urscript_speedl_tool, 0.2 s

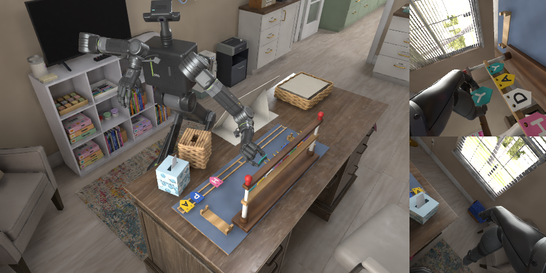R -325 690 1148, 0 100 1, -43 0 -90, 96, tips 15 -12 123, 21 106 124, 4 106 125, -13 107 122, -28 104 102. L 218 827 886, 67 40 -62, 68 0 73, 26, tips 16 -19 124, 16 -75 126, 7 -45 63, -10 -42 56, -22 -42 51. Base. Camera 1838, -1 62 78, 100 1 0

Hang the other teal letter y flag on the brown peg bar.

speedl(in_tool([0.000, 0.000, 0.000, 0.00, 0.00, 0.00]), a=5) # right
rq_move(0) # right
set_thumb([0.000, 0.000, 0.000]) # right
set_index([0.000, 0.000, 0.000]) # right
set_middle([0.000, 0.000, 0.000]) # right
set_ring([0.000, 0.000, 0.000]) # right
set_little([0.000, 0.000, 0.000]) # right
speedl(in_tool([-0.006, 0.002, 0.008, 0.06, -0.04, -0.02]), a=5) # left
rq_move(227) # left
set_thumb([0.000, 0.000, 0.000]) # left
set_index([0.000, 0.000, 0.000]) # left
set_middle([0.000, 0.000, 0.000]) # left
set_ring([0.000, 0.000, 0.000]) # left
set_little([0.000, 0.000, 0.000]) # left
set_base([0.000, 0.000, 0.00])
